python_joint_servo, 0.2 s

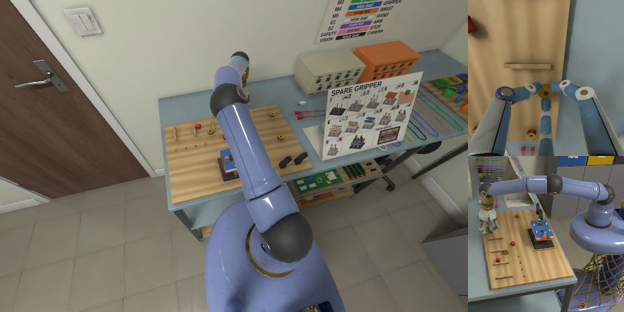R joints -13 67 -46 56 45 71 3, 673 -74 53, 0 0 -100, 87 -49 0, 19, tips 0 -17 146, 15 8 146, -16 9 146. Torso joints 517. Base. Head -15 57. Camera 8 132 728, 52 -14 -84, -27 -96 0
arm.servo_j([-0.220, 1.176, -0.803, 0.982, 0.778, 1.242, 0.050])
arm.gripper.move(0.019)
arm.move_thumb(0.000, -0.017, 0.146)
arm.move_index(0.015, 0.008, 0.146)
arm.move_middle(-0.016, 0.009, 0.146)
torso.move(0.517)
base.move(0.000, 0.000, 0.000)
head.move(-0.269, 0.999)

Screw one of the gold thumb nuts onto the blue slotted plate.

arm.servo_j([-0.237, 1.103, -0.802, 1.019, 0.735, 1.275, -0.035])
arm.gripper.move(0.004)
arm.move_thumb(0.000, -0.005, 0.140)
arm.move_index(0.000, 0.000, 0.137)
arm.move_middle(0.000, 0.000, 0.137)
